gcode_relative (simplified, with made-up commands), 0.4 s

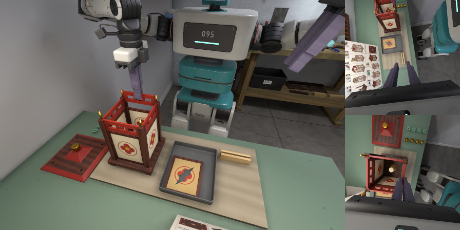R 429 -167 256, 0 0 -100, -99 -11 0, 5. L 374 258 410, 3 -31 -95, -99 -11 0, 28. Base. Camera 840 122 552, -73 -28 -62, -37 93 1

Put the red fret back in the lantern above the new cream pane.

T1 G91 G1 X0.2 Y0.2 Z-25.4 A0.0 B0.0 C0.0 S23.7
